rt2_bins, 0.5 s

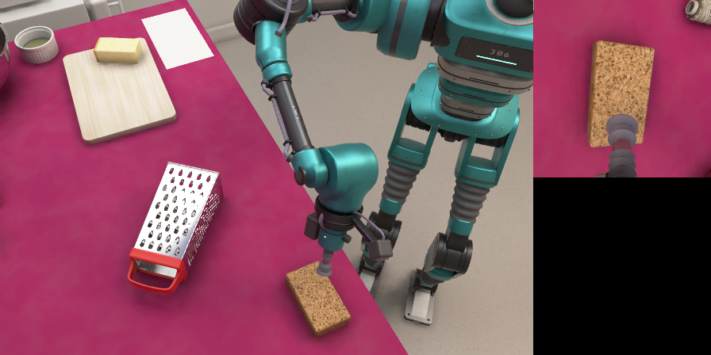R 539 -176 73, 41 1 -91, 84 -39 37, 40. Camera 923 -119 793, -58 -23 -79, -35 94 -1

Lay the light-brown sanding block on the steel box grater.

0 131 126 122 129 140 128 0
